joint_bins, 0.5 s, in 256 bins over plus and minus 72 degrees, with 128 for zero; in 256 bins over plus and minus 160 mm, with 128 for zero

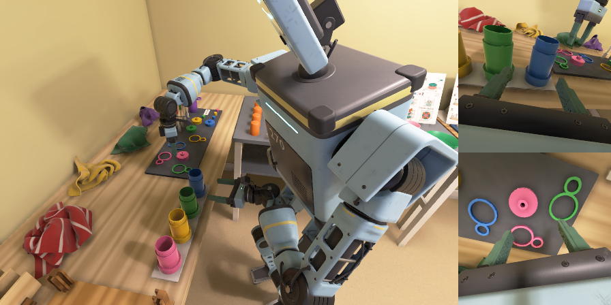R joints 96 74 -95 109 81 -76 37, 413 -409 94, 0 0 -100, 0 100 0, 78. L joints 47 15 -101 114 -53 -67 -98, 294 -116 74, 78 -60 -17, -61 -79 0, 80. Torso joints 472. Base. Camera 445 464 718, -26 -75 -61, -95 32 1

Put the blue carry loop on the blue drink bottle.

121 146 130 118 133 136 98 181 128 128 128 128 128 128 128 185 128 128 128 128
